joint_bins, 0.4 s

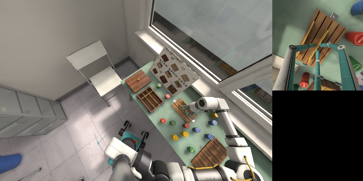R joints 123 60 -111 92 -82 84 54, 601 -314 32, -1 0 -100, -92 40 1, 19, tips 0 -16 200, 14 8 199, -14 8 199. Torso joints 160. Base. Camera 261 19 905, 31 18 -93, 49 -87 -1

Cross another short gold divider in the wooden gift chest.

128 128 128 128 128 128 128 8 128 133 128 125 126 128 132 126 128 128 128 128 128
